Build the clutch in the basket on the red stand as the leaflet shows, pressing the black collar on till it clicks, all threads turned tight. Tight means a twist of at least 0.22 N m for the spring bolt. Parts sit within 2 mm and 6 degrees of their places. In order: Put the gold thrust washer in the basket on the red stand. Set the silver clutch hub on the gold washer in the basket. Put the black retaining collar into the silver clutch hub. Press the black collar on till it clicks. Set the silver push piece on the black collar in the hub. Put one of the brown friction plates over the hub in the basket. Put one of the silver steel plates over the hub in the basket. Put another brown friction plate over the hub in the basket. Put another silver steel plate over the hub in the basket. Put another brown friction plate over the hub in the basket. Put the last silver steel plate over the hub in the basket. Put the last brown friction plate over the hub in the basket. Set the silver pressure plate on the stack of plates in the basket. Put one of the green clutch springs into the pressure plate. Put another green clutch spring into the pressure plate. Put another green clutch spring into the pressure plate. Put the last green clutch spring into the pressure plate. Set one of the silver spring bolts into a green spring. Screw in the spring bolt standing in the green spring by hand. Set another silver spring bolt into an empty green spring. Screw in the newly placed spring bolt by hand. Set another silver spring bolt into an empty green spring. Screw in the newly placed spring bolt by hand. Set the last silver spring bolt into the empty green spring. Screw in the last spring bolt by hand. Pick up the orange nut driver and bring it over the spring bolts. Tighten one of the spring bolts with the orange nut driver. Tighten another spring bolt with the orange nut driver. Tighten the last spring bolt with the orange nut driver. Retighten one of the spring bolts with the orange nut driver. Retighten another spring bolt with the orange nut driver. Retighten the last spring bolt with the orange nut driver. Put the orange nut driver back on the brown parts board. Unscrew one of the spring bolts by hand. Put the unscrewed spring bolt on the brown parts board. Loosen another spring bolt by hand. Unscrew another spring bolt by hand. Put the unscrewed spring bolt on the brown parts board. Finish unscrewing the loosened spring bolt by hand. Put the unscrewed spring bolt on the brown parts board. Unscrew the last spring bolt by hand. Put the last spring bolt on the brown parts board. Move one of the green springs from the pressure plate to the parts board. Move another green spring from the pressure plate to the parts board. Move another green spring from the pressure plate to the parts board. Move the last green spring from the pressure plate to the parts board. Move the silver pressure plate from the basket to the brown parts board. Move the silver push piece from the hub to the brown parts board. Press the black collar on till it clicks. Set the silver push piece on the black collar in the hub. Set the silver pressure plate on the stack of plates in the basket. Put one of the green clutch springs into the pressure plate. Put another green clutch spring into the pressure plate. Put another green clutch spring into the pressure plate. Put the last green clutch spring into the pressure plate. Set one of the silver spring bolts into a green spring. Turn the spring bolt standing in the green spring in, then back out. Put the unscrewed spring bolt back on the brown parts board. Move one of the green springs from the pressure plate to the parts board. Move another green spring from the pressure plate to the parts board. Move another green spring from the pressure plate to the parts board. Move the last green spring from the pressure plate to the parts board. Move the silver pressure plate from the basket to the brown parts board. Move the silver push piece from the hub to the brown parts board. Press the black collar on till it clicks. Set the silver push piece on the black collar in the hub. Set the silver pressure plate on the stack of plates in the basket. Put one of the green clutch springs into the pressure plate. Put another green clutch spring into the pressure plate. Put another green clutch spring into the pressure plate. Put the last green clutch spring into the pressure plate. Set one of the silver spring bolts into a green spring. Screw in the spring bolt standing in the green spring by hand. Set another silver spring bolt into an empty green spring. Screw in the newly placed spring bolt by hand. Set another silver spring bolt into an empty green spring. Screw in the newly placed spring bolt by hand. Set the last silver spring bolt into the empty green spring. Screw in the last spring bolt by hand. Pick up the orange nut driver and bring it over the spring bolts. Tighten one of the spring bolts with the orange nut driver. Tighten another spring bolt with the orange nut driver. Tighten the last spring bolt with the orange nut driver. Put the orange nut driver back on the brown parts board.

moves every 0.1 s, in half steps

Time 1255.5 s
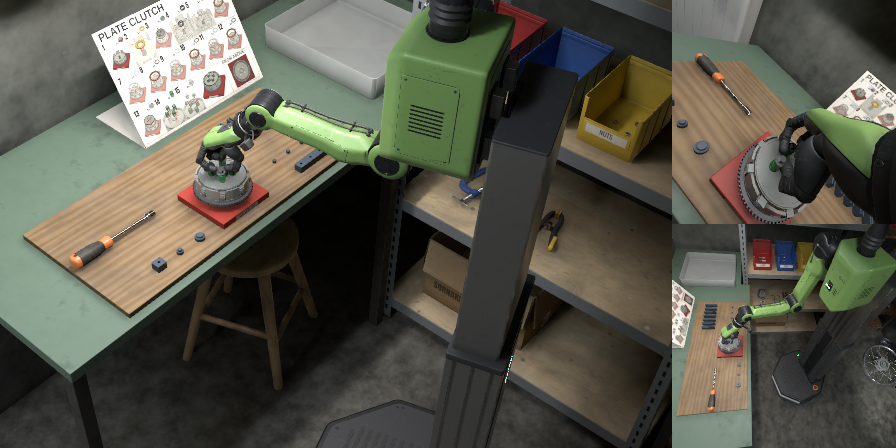C543 R451833652499600500408499539002t510534606i526557608m506545570r490541562e542788618

Rt499505499i500494499
Rt505507498i496492497
Rt507509498i495491497
Rt506505499i496493497
Rt506505498
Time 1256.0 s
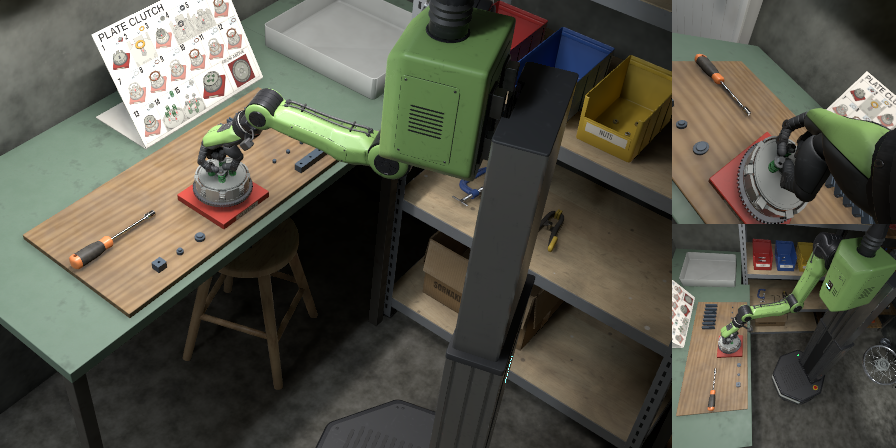C543 R451832652499600500408499539000t511537606i526552609m506545570r490541562e542788618

Rt506505497i495494495
Rt507505497
hold
Rt507507496i498493495
R500502500
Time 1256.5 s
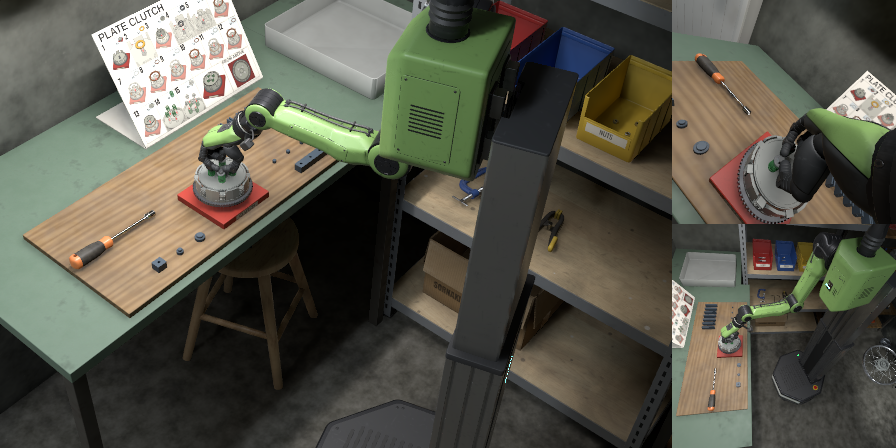C543 R451833652499600500408499539000t515535607i520554609m506545570r490541562e542788618

Rt505508496
Ri500493496
Rt503499499i499502499
Rt503498499i499505499
Rt501497499
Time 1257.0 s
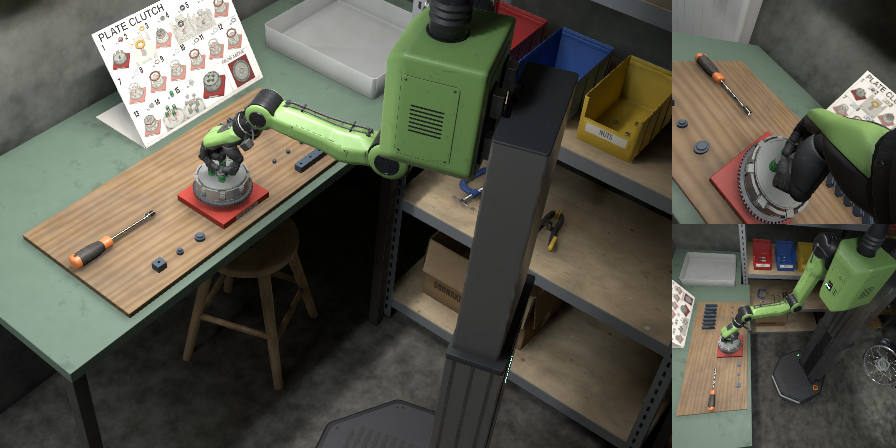C543 R451833652500600500408499539002t519533606i519557607m506545570r490541562e542788618

Rt497498500i502503500
Rt493500500i506500500
Rt491502500i508498500
Rt492502500i506497500
Rt497503500i502495500
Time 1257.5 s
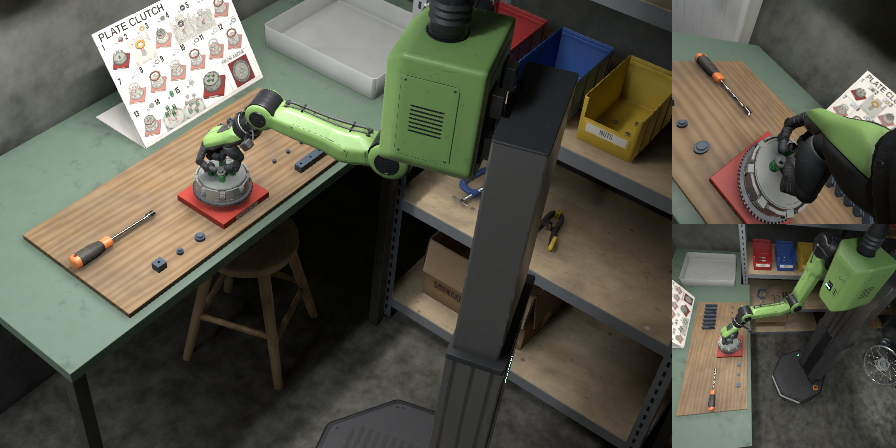C543 R451833652499600500408499539001t509534606i527556608m506545570r490541562e542788618

Rt502506499i497493498
Rt506509498i495491497
Rt507506498
hold
Ri496494496
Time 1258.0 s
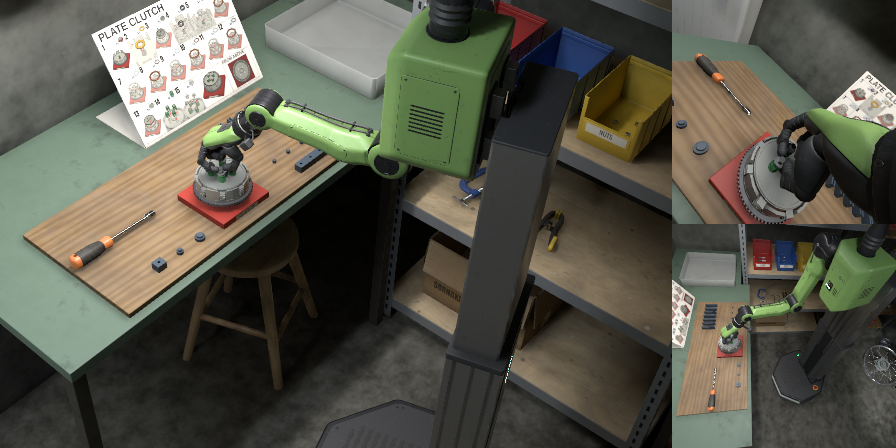C543 R450833652499600500408499539000t511537606i525553609m506545570r490541562e542788618

Rt506505497
Rt507506497
Ri497494495
Rt507507496
Rt507507496i498494496
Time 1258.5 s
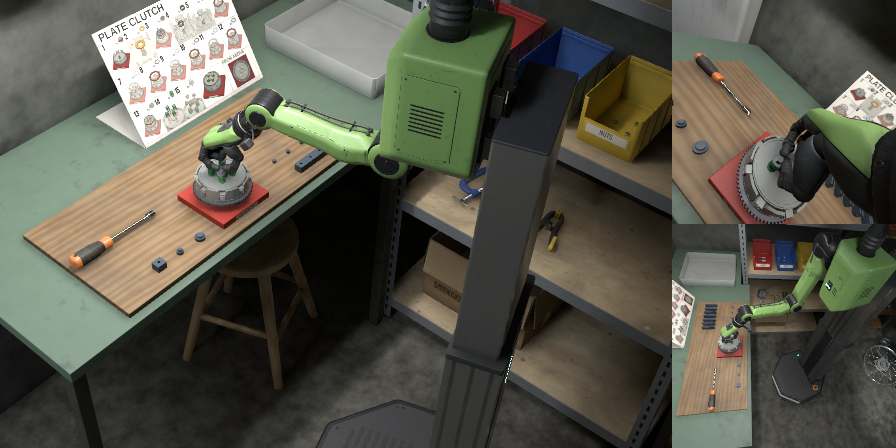C543 R451833652499600500408499539000t514536607i520553608m506545570r490541562e542788618

hold
Rt504498499i498501500
Ri498504500
Rt505496499i499506500
Rt501498500i501504500
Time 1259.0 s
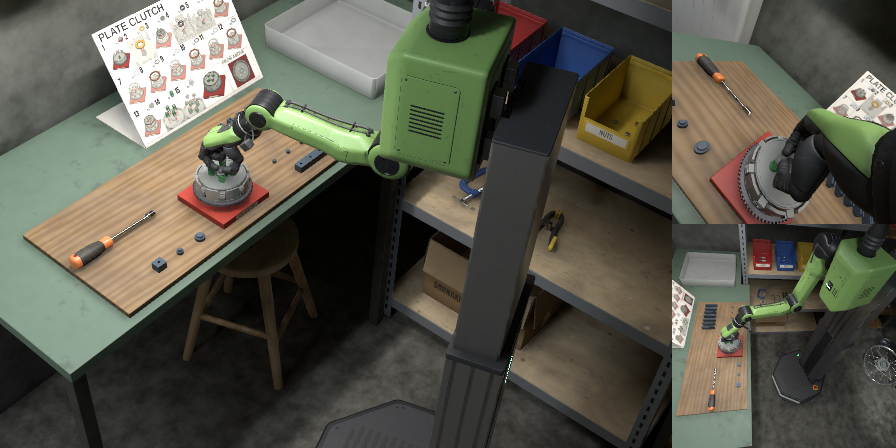C543 R451833652499600500408499539003t518533605i519558608m506545570r490541562e542788618

Rt496499500i505502500
Rt491501500i507498500
Rt490502500i507497500
Rt494503500i503496500
Rt500505500i499494499
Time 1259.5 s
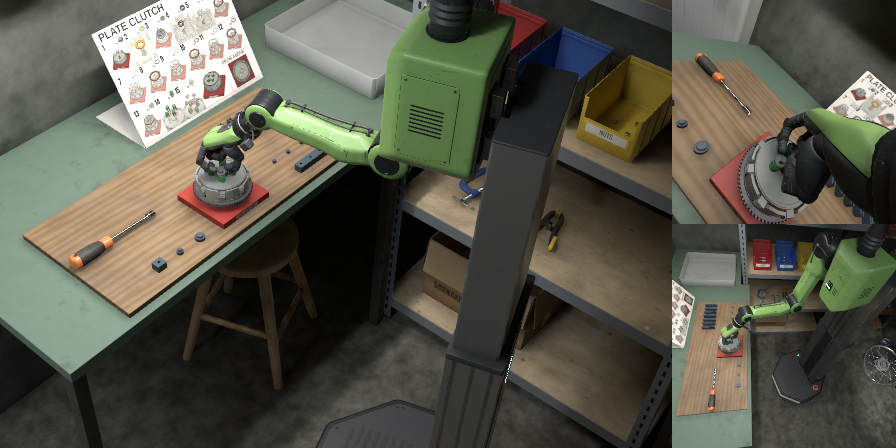C543 R451833652499600500408499539000t508535606i527555608m506545570r490541562e542788618

Rt506508498i496491497
Rt507509498i495491497
Rt506505499i496494497
Rt506505498i496494496
Rt507505497
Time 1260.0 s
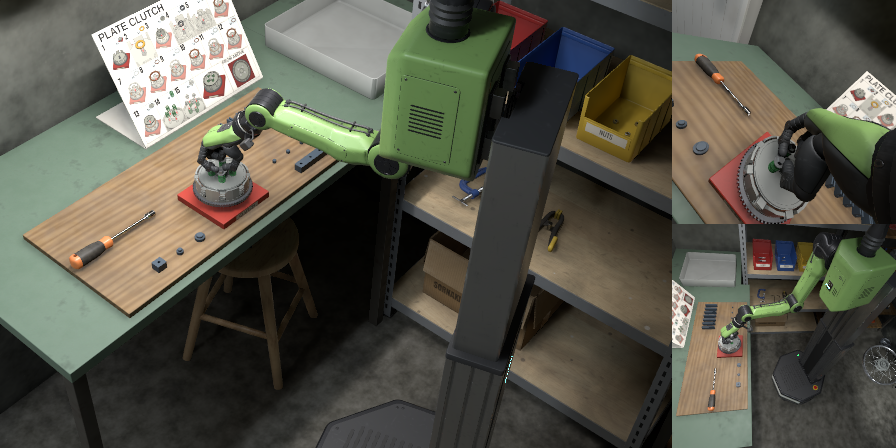C543 R450833652499600500408499539000t511537607i524553609m506545570r490541562e542788618

hold
Rt507506496i496494495
Rt507506496
Rt507507496
Rt507506496i500495497
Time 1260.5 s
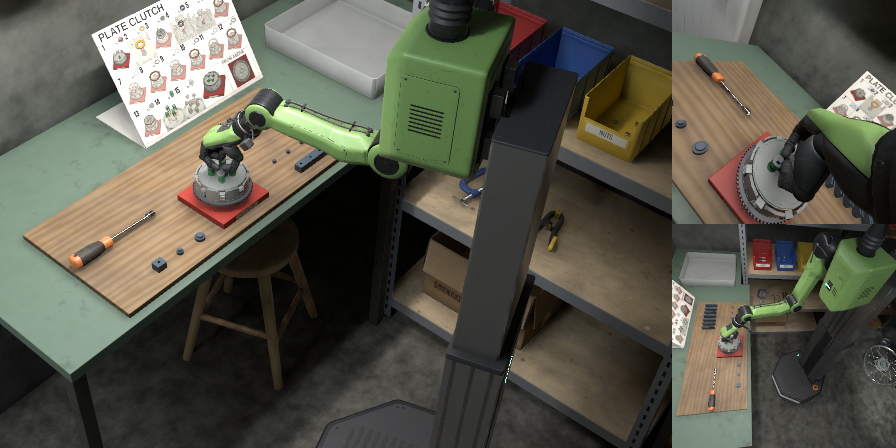C543 R450833652499600501408499539000t513536607i519553608m506545570r490541562e542788618

hold
Rt505498499i499503500
Rt505496499i499506500
Ri500506500
Rt498498500i503503500
Rt493500501i507500500
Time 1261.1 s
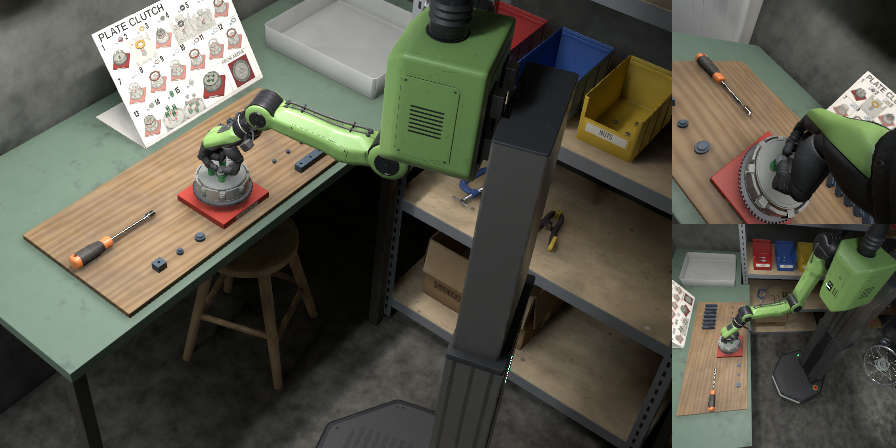C543 R451833652499600500408499539004t518532605i519559608m506545570r490541562e542788618

Rt490502501i508497500
Rt493503500i505496500
Rt498504499i500495499
Rt504507498i497492497
Rt506509498i495491497
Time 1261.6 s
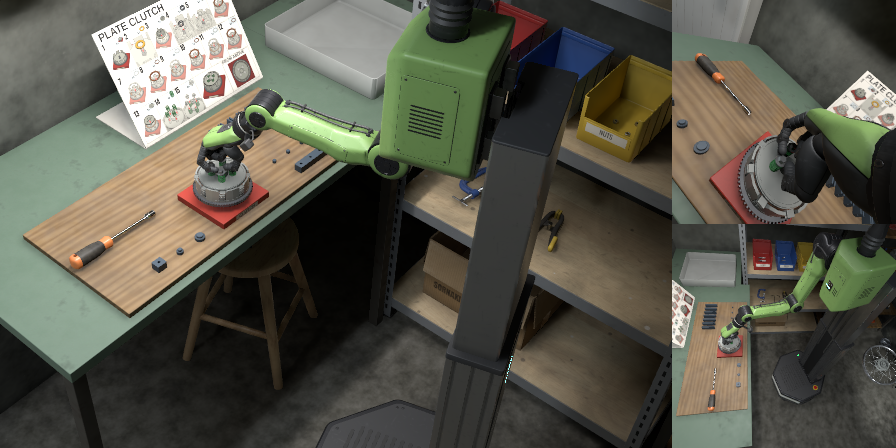C543 R451833652499600500408499539000t510537605i526553607m506545570r490541562e542788618

Rt506506499
Rt506505498
Rt507505497
Ri496494495
Rt506506496
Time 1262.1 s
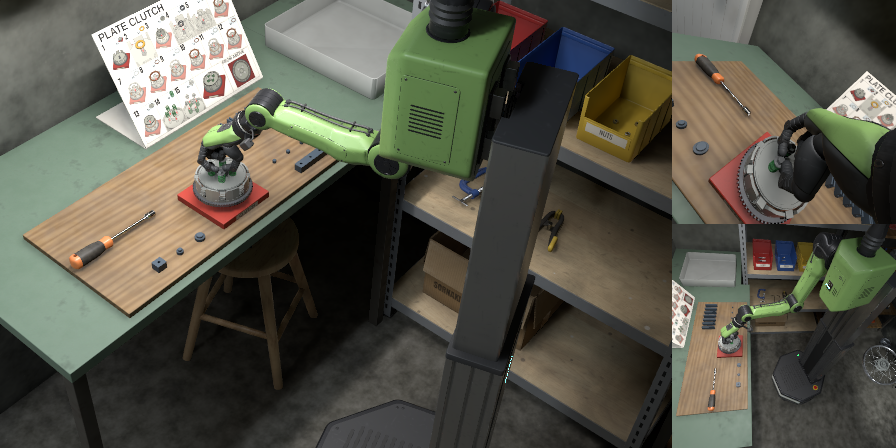C543 R450833652499600500408499539000t513535607i524553609m506545570r490541562e542788618

Rt506507496
hold
Rt506508496i499493496
hold
Rt502499499i497501499
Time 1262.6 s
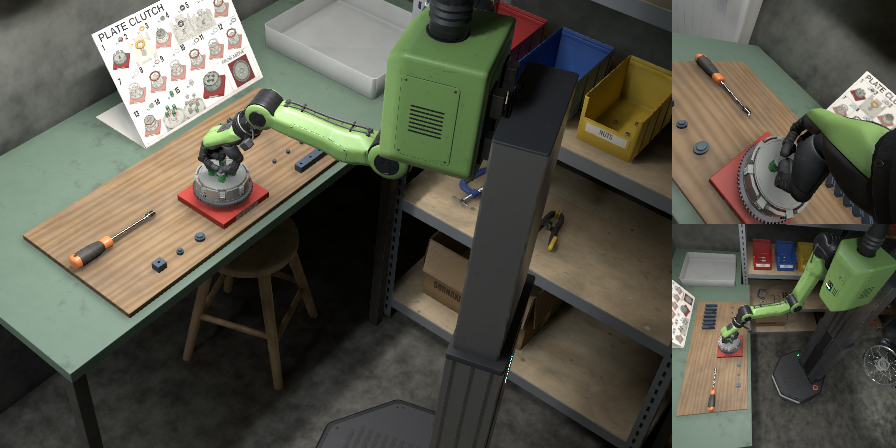C543 R451833652499600500408499539000t517535607i521554609m506545570r490541562e542788618

Rt502498499i498504499
Rt501497499i498505499
Rt498498500i501504500
Rt494500500i505501500
Rt491501500i508498500
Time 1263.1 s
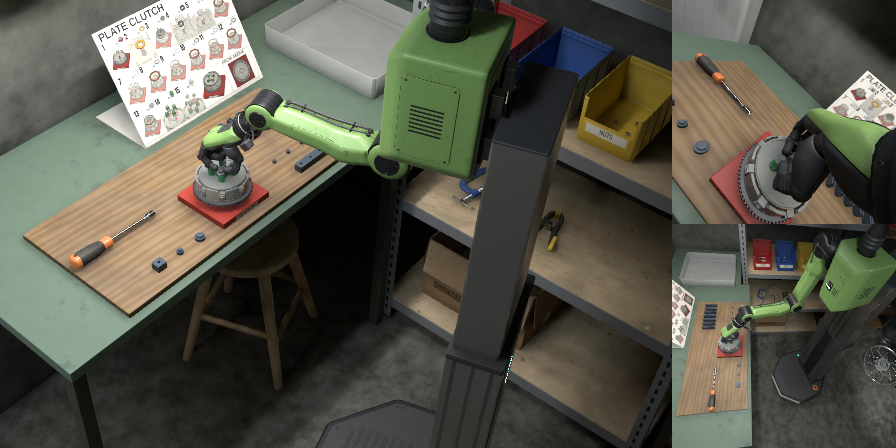C543 R451833652499600500408499539004t516532606i520559608m506545570r490541562e542788618

Rt491502500i507497500
Rt496503500i503495500
R500500500t501506499i498493498
Rt506508498i495491497
Rt507506499i495493497
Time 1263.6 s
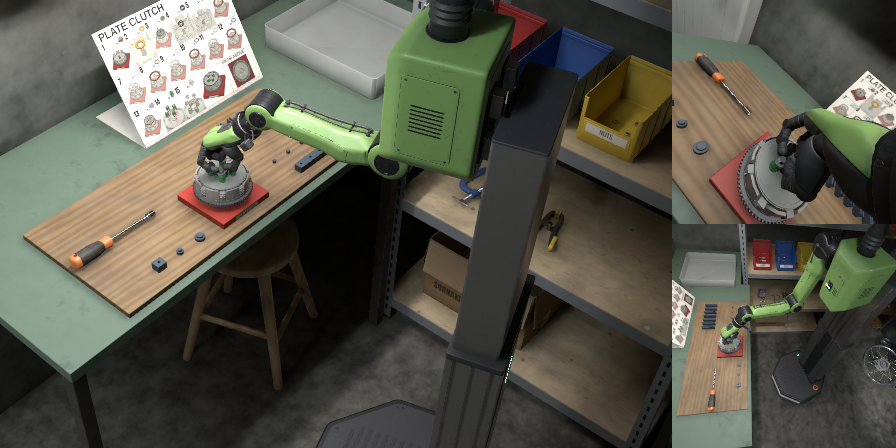C543 R450833652499600500408499539000t510537606i526553608m506545570r490541562e542788618

hold
hold
Rt506506497i498494496
Rt506506496
Rt507506496i498494496
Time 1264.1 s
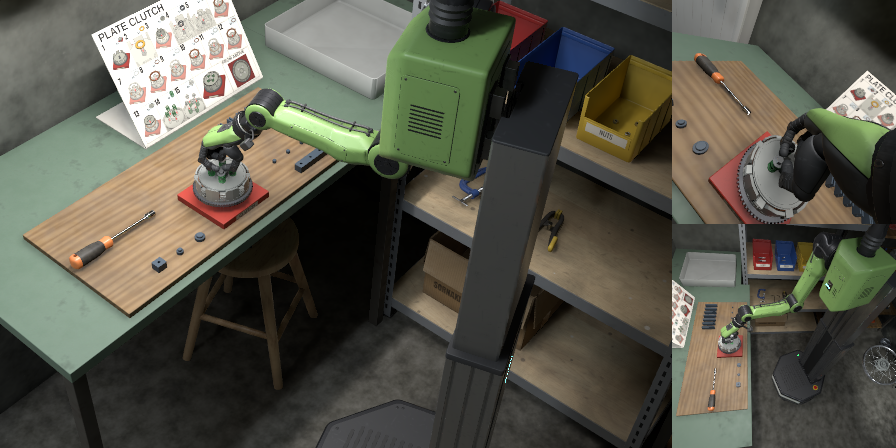C543 R451833652499600500408499539000t512537607i523553608m506545570r490541562e542788618

hold
Rt507506496i498494496
hold
Rt505498500i499502500
Rt505497499i499504500
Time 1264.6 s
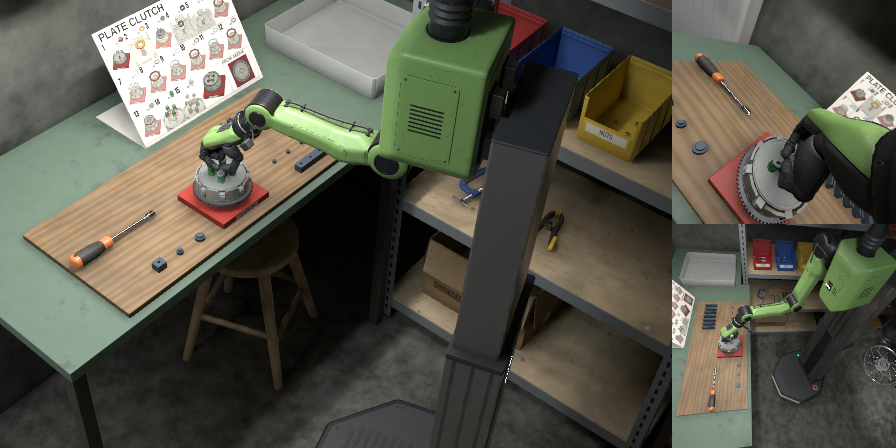C543 R450833652499600501408499539000t513536607i519553608m506545570r490541562e542788618

R502502498498502498500t505496499i499506500
Rt501498500i500504500
R498500502t496499500i504502500
Rt492501500i507499500
Rt491502500i508497500
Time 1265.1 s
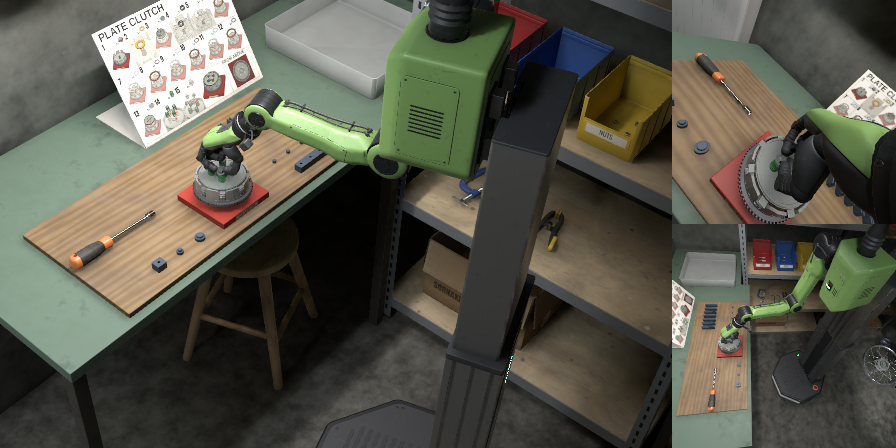C543 R450833652500600500408500540004t514533606i522558608m506545570r490541562e542788618

Rt494503500i504496500
Rt499504500i500495499
Rt504507498i496492497
Rt506509497i495491496
Rt506505499i496493497
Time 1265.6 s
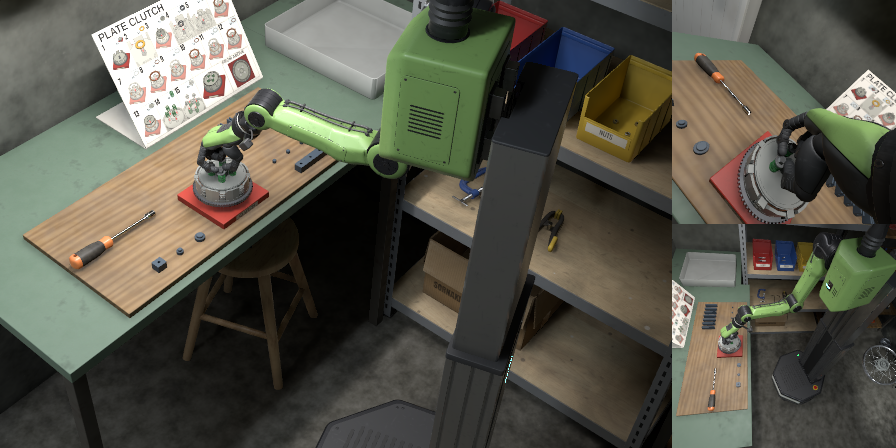C543 R450833652500600500408500540000t510537606i525553608m506545570r490541562e542788618

Rt506505498
Ri496494496
Rt506505497
Rt507506496
hold
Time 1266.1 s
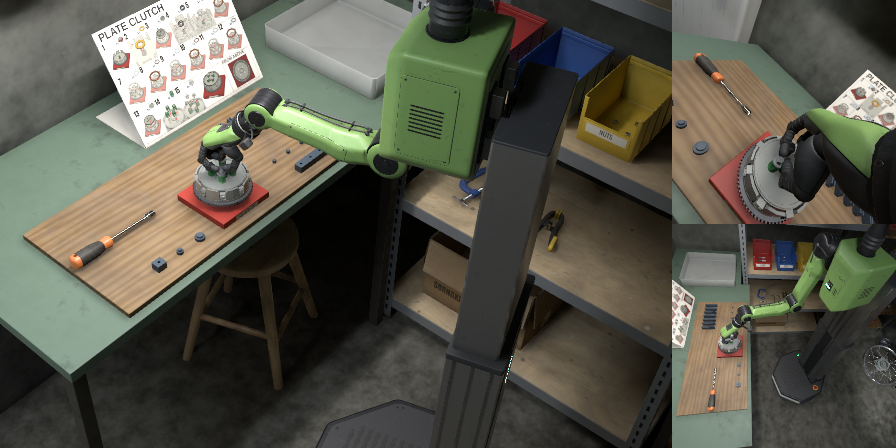C543 R450833652500600500408500540000t513536607i523553609m506545570r490541562e542788618

Rt506506496i498494496
hold
Rt506506496
Rt504505497i500495497
Rt503501498i500501498
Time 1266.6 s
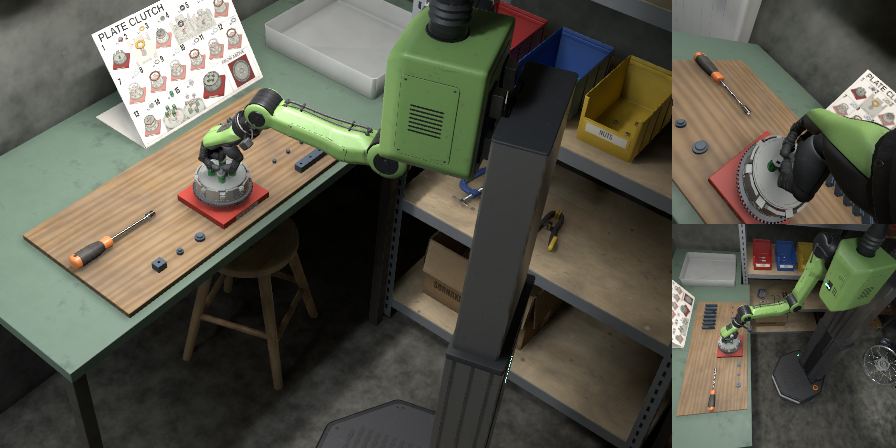C543 R451833653500600500408500540000t514536606i521553608m506545570r490541562e542788618

Rt502497500i500505500
Rt502496500i500506500
Ri499504500
Rt502498500i499502500
hold
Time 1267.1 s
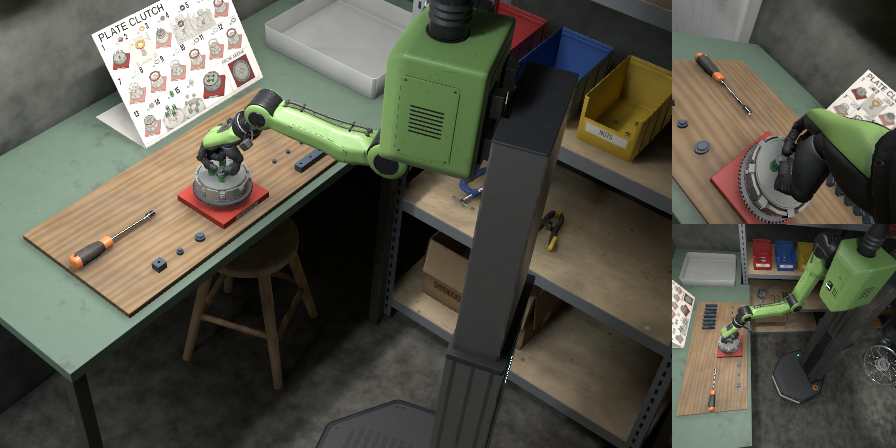C543 R451833652500600500408500540004t516532606i520559608m506545570r490541562e542788618

Rt499500500
Rt499500500i500501500m500500501r500500501
Rt501500500i498503500m500499504r500499504
Rm500499505r500499504
Rt501504500i499495500
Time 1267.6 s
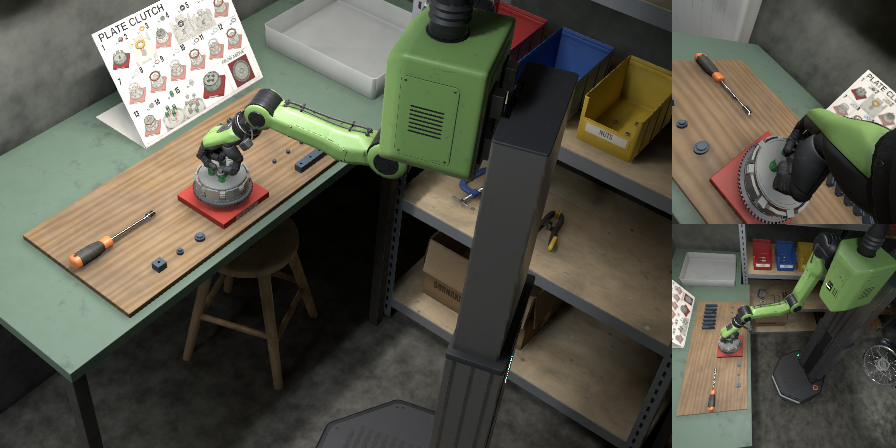C543 R450833652500600500408500540005t517532606i518562608m506544574r490540566e542788618

Ri500495500
Rt500504500
Rt500498500i500495500
Ri501495500
Ri501495500
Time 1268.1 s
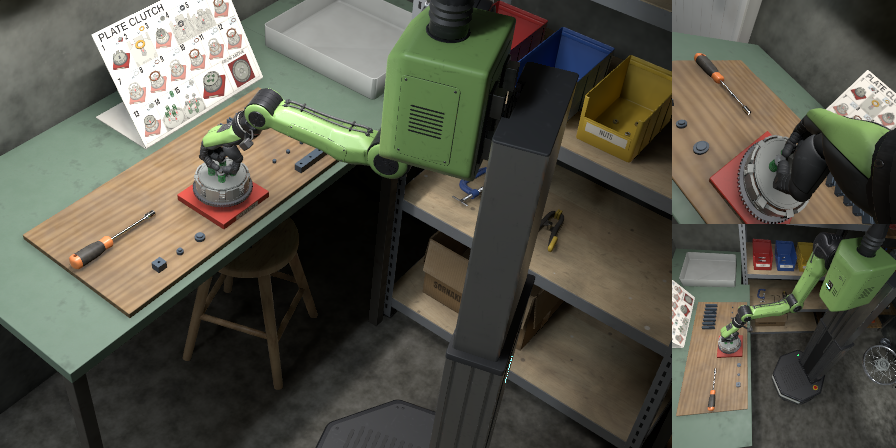C543 R450833652500600500408500540001t517533606i519554608m507543574r490540566e542788618

Rt500502499i500499498m500500499
Rt500505498i500498497m500500497r500500498
Rr500500497
Rt501504499i501496498m500500497
Rt501504498i501494497m500500497r500500497
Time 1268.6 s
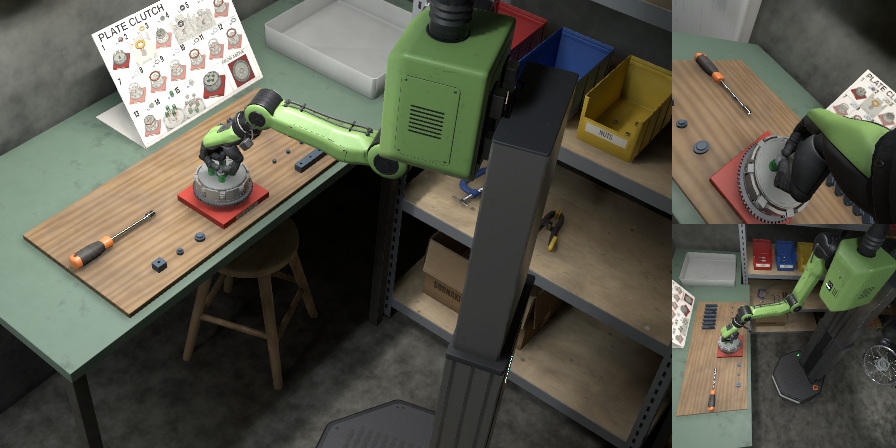C543 R451833652500600500408500540000t517534606i519555608m507544571r490540563e542788618

Rt501505498m500500497r500500497
Ri501493497m500500497
Rt501506497m500500497r500500497
hold
Rm500500497r500501497
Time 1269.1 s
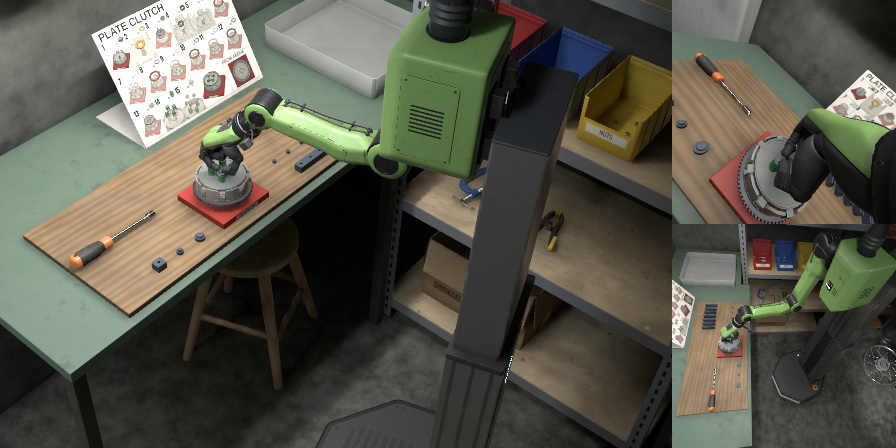C543 R451833652500600500408500540000t517534606i519554608m507544567r490540559e542788618

hold
Rm500500497
Rm500501498r500501499
hold
hold
Rr500501499
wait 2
Rt501505498i501495498m500500501r500500501
Rt500500499i500503499m500500502r500499502
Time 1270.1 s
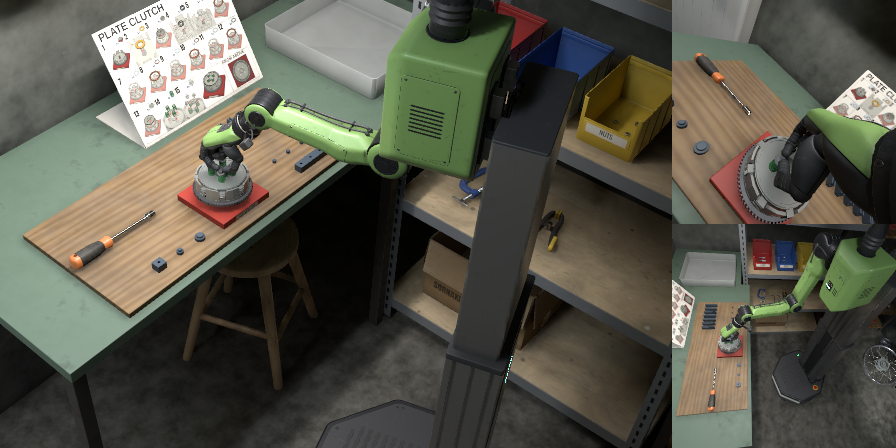C543 R451833652500600500408500540000t517534606i519554608m507545564r490543556e542788618

Rt500498500i501505500m500500503r500499503
Rt497498500i503504500
Rt494499501i506501501m500500502r500500502
Rt492501500i508497500m500500502r500500502
Rt493502500i505497500
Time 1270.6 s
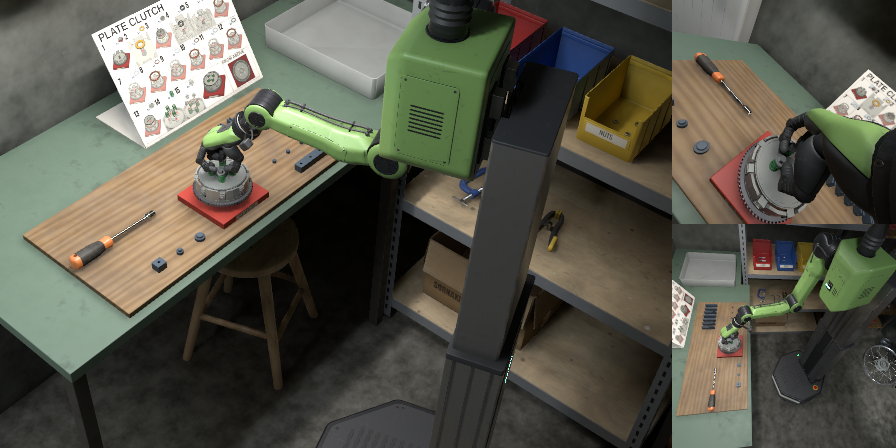C543 R451833652500600500408500540002t510533606i526557608m507545567r490542560e542788618

Rt497503499i501495499m500500502
Rt503506499i497493498r500499501
Rt506509498i495491497
Rt507506499
Rt506505498m500500501r500500501
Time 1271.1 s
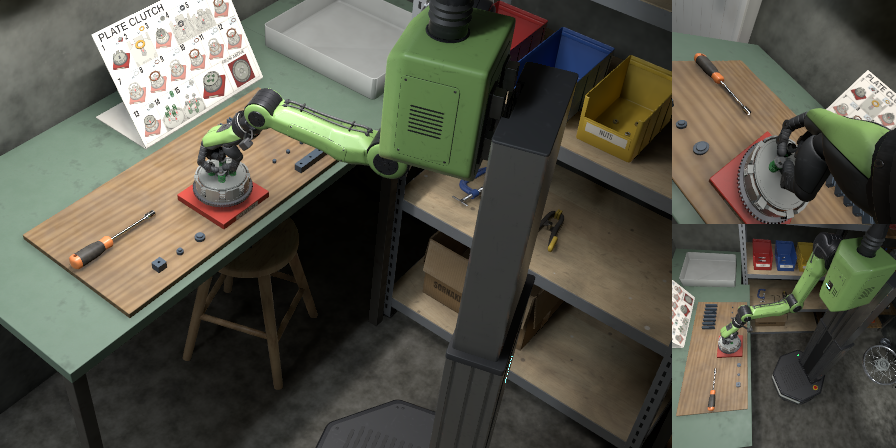C543 R450833652500600500408500540000t511537607i526552609m507545569r490541561e542788618

hold
Rt506505497i495494495
Rt507506496
hold
Rt507507496i498493495
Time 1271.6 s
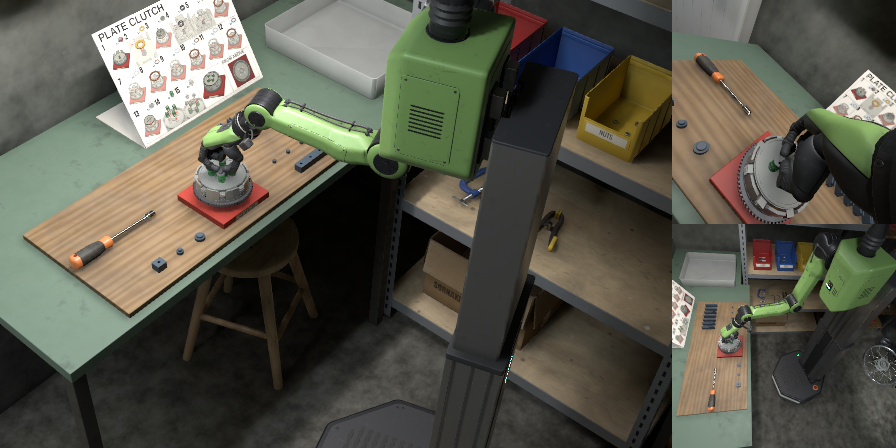C543 R451833652500600500408500540000t515535607i521554609m507545570r490541562e542788618

hold
Rt505508496i500493496
Rt502500499i500501499
Rt502499499i499504499
Rt502498499i499505499
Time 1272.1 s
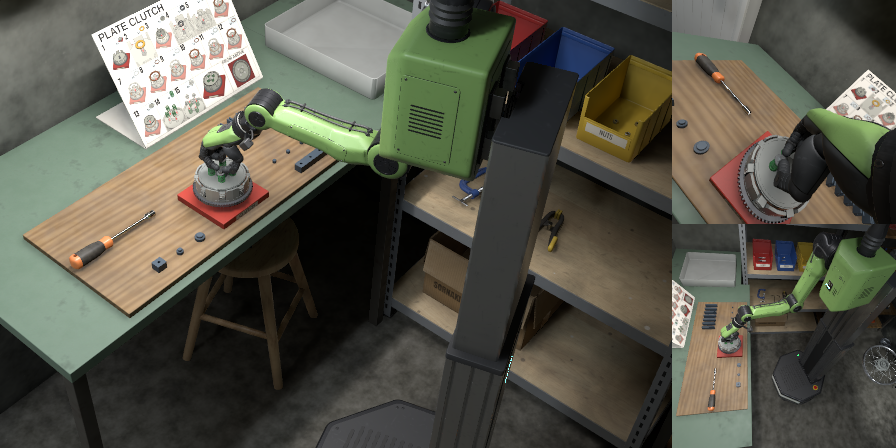C543 R451833652500600500408500540001t518534606i519556608m507545570r490541562e542788618

Rt499498500i501504500
Rt495499500i504502501
Rt492500500i508499501
Rt491502500i507497500
Rt495503500i504495499
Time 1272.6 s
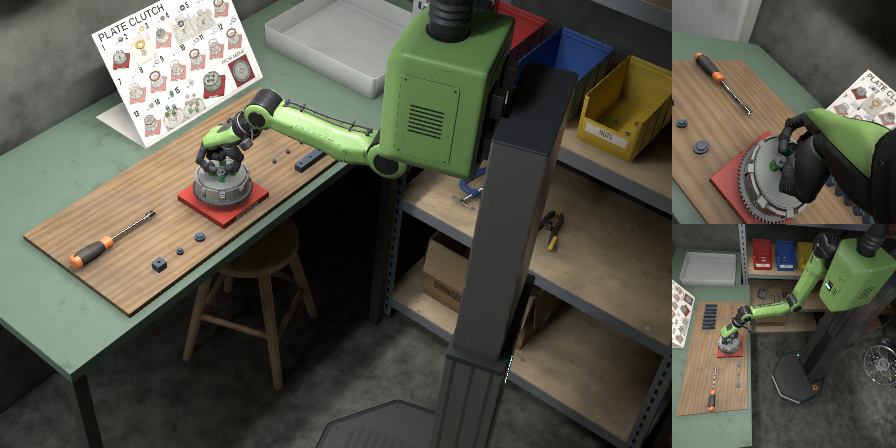C543 R451833652500600500408500540002t509534606i526557608m507545570r490541562e542788618

Rt500505499i499494498
Rt505508498i495491497
Rt506508498i495491497
Rt506505499i496493497
hold
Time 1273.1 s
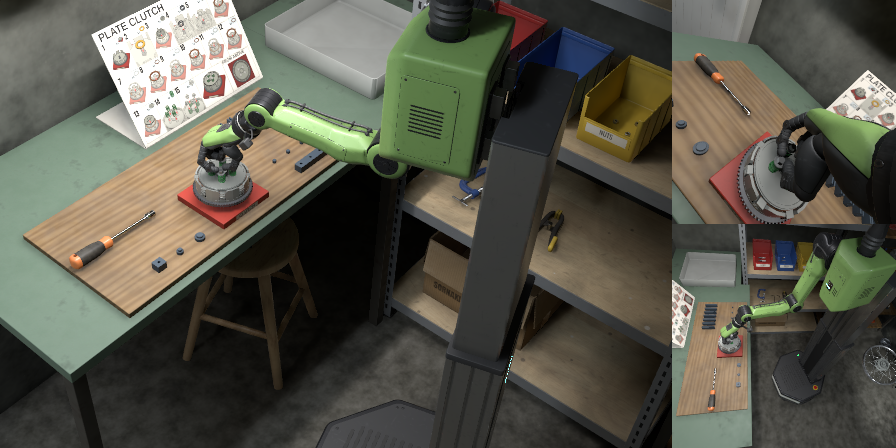C543 R450833652500600500408500540000t511537607i525552609m507545570r490541562e542788618

Rt507505497
Ri496494495
Rt507506496
Rt507506496
Ri499494496
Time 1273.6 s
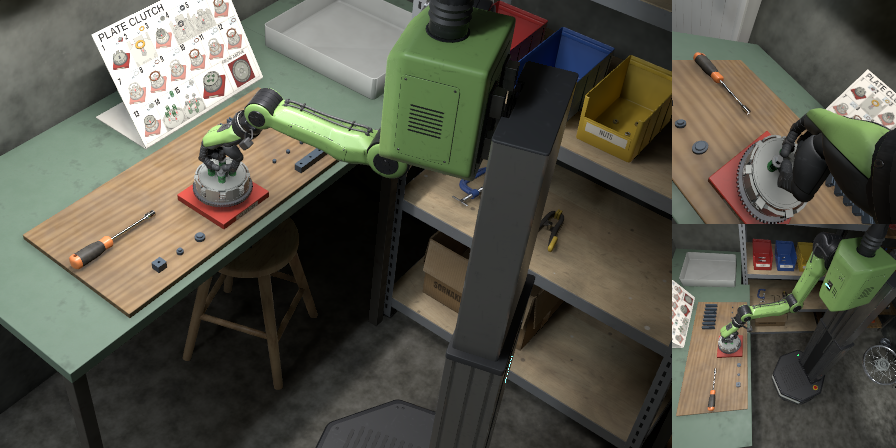C543 R451833653500600500408500540000t514536607i521553608m507545570r490541562e542788619

Rt506507496
hold
Rt505498499i498503500
Rt505496499i498506500
Ri499506500
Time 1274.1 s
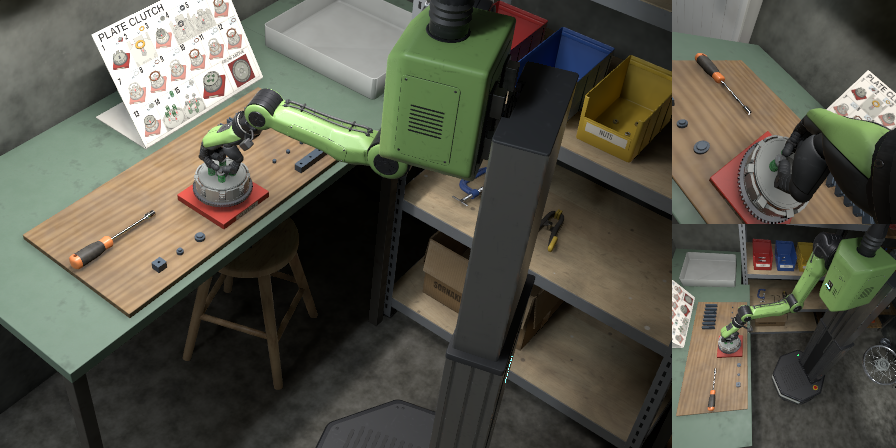C543 R451833652500600500408500539002t517533606i518557608m507545570r490541562e542788618

Rt498498500i503503500
Rt493500500i506500500
Rt490502501i508497500
hold
Rt498504500i501495499
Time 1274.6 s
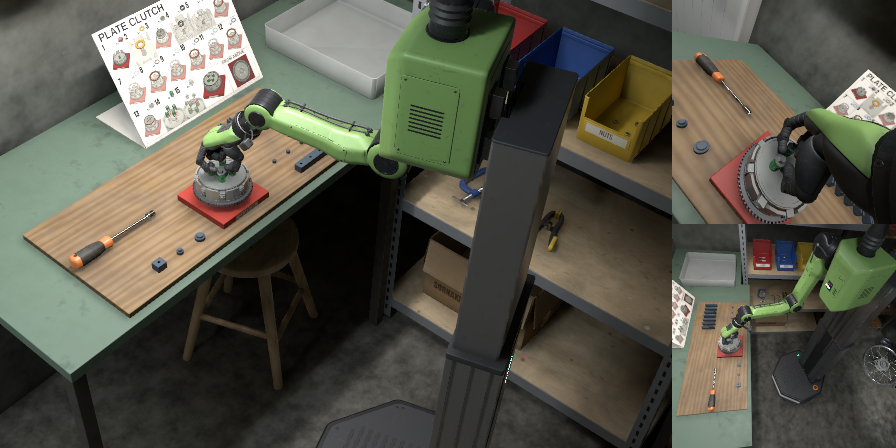C543 R451833652500600500408500540001t508534607i527556608m507545570r490541562e542788618

Rt504507498i497493498
Rt507509497i495491497
Rt507506498
hold
hold
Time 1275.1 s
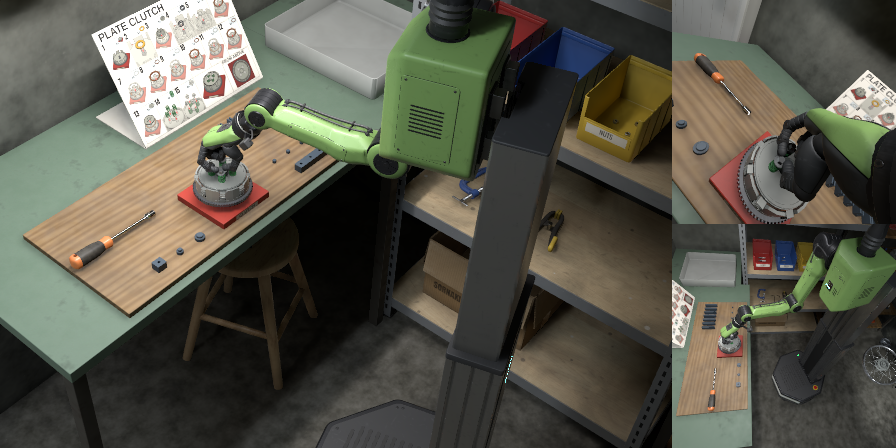C543 R450833652500600500408500540000t511537607i525553609m507545570r490541562e542788618

Rt507505497i496493495
hold
Rt507506496i495494495
Rt507507496
hold
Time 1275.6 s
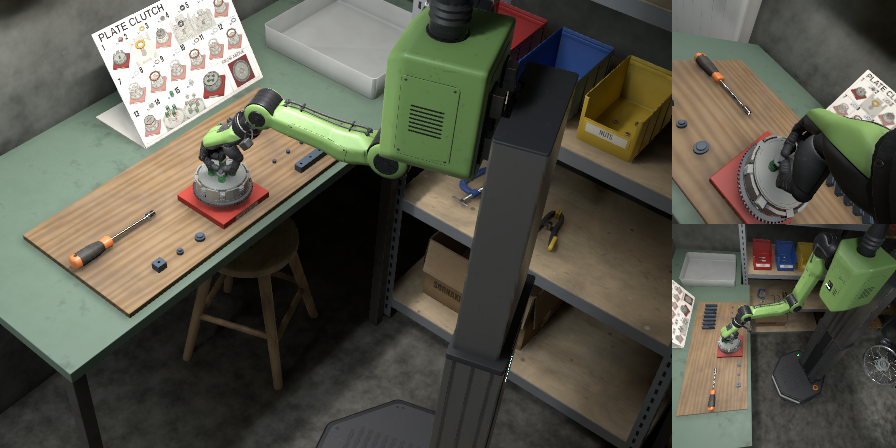C543 R451833652500600500408500540000t516535607i519554609m507545570r490541562e542788618

Rt505508496i500493496
Rt503499499i500501499
Rt503498499i500504500
Rt502497499i500505499
Rt498498500i501504500
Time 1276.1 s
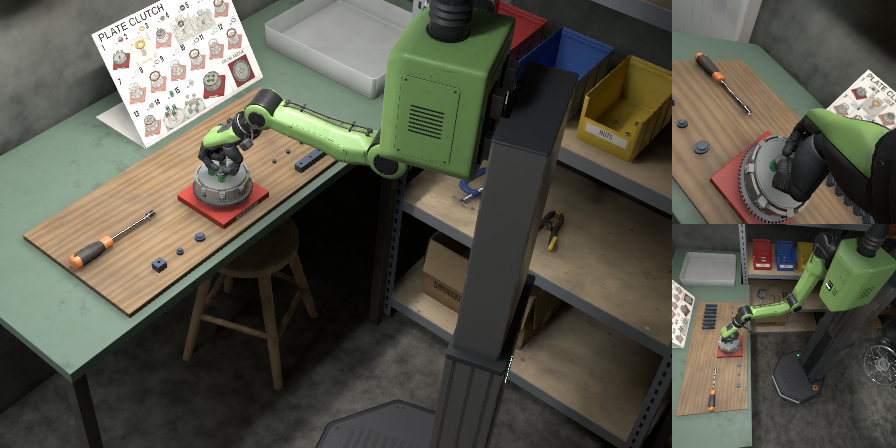C543 R451833652500600500408500540003t519533606i519558608m507545570r490541562e542788618

Rt494500500i505501500
Rt491501500i508498500
Rt491502500i507497500
R500500500t496503500i503495500
Rt502506499i498493498
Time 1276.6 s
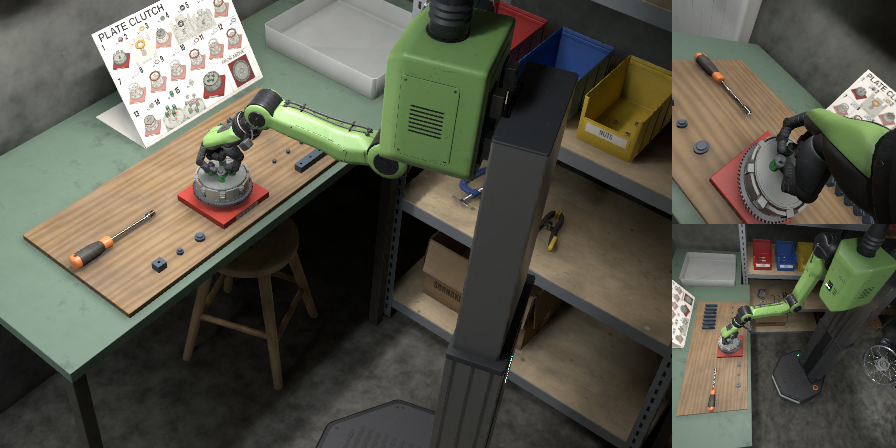C543 R451833652500600500408500540000t508535606i527555608m507545570r490541562e542788618

Rt506508498i495491497
Rt507506499i495493497
hold
Rt506505498
Rt506506497
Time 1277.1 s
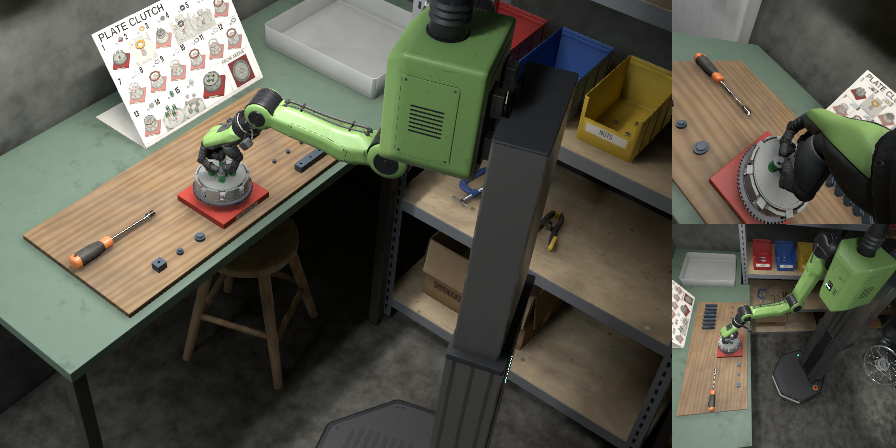C543 R450833652500600500408500540000t512536607i523553609m507545570r490541562e542788618

Rt506506496
Rt507506496i498494496
hold
Rt507507496i498493496
hold
